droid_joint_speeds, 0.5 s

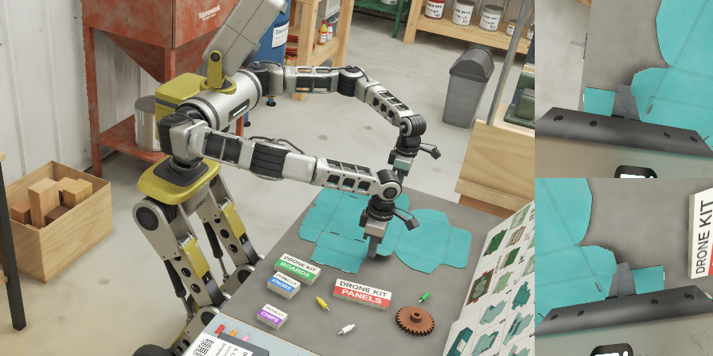R joints 100 12 -117 50 -65 78 -153, 588 -122 33, 0 3 -100, 10 -99 -3, 0. L joints 94 34 -99 69 -83 84 -140, 554 222 33, 0 -3 -100, 10 -99 3, 0. Torso joints 344. Base. Camera 842 -1420 1020, -34 78 -53, 89 45 9

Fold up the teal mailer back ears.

[-0.10, 0.13, 0.33, 0.04, 0.28, -0.14, -0.12, 1.00, -0.12, 0.09, 0.26, 0.02, 0.34, -0.23, -0.12, 1.00, 0.003, 0.000, 0.000, 0.000]
